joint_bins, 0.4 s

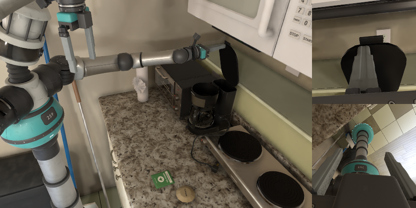R joints 162 7 -118 67 -20 109 -127, 277 0 627, 0 0 -100, 0 -100 0, 80. L joints 68 61 -50 59 -9 -35 -106, 604 638 481, 74 67 6, 67 -74 -1, 0. Torso joints 550. Camera 676 -497 907, -28 77 -58, 94 34 0

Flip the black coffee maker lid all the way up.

128 128 128 128 128 128 128 255 157 95 130 48 97 172 134 1 128
